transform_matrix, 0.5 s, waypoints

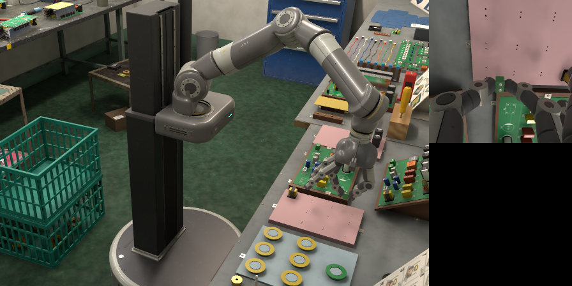R 658 -183 86, -3 0 -100, -100 -1 3, 9, tips 0 -18 175, 30 107 170, 0 14 178, -30 107 170. Base. Camera 777 -1397 881, -36 79 -49, 90 43 3
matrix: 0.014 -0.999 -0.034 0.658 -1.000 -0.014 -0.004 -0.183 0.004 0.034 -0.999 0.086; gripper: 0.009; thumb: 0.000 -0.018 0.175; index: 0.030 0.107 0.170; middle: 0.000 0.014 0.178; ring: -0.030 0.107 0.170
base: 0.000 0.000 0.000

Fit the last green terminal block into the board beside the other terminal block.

matrix: 0.014 -0.999 -0.044 0.597 -1.000 -0.014 -0.003 -0.078 0.003 0.044 -0.999 0.106; gripper: 0.000; thumb: 0.000 -0.011 0.172; index: 0.030 0.098 0.175; middle: 0.000 0.001 0.172; ring: -0.030 0.095 0.176
